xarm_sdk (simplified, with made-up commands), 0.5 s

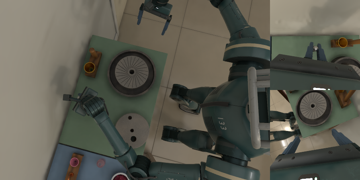R 439 -301 938, 8 50 -86, 99 -17 -1, 110. L 669 90 890, 54 -13 -83, -23 -97 0, 14. Base. Camera 404 137 1796, 4 -16 -99, -97 -26 1
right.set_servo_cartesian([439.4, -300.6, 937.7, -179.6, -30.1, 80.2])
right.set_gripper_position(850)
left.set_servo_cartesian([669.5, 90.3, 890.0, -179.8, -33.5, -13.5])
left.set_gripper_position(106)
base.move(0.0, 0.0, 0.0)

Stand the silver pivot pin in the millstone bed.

right.set_servo_cartesian([439.3, -300.7, 937.7, -179.6, -30.1, 80.2])
left.set_servo_cartesian([585.4, -2.6, 898.4, -179.9, -33.2, -23.4])
left.set_gripper_position(2)
